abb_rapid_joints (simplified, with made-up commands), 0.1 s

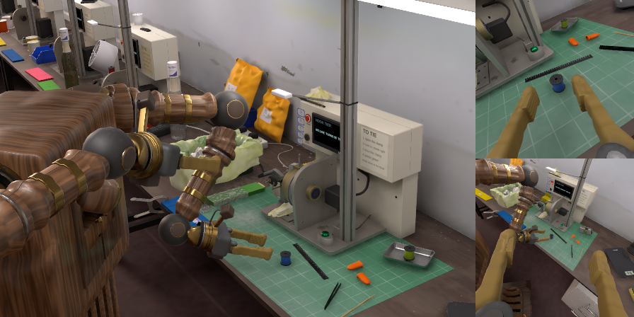R joints 131 64 74 140 121 25 1, 330 -55 433, 23 88 -41, 95 -29 -9, 100. L joints 85 35 26 129 -7 109 151, 389 299 54, 87 33 -36, 36 -93 0, 47. Torso joints 325. Camera 636 -1054 881, -19 90 -40, 98 19 -6
T_ROB_R: MoveAbsJ [131.1,64.2,74.4,139.6,121.3,25.2,0.8], v10, fine, tool0;
T_ROB_R: g_MoveTo 100.0;
T_ROB_L: MoveAbsJ [84.5,34.9,25.7,129.3,-6.7,109.4,151.5], v10, fine, tool0;
T_ROB_L: g_MoveTo 47.3;
Set_torso [324.6];

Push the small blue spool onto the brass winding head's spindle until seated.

T_ROB_L: MoveAbsJ [84.6,34.9,25.7,128.3,-6.6,108.3,151.6], v40, fine, tool0;
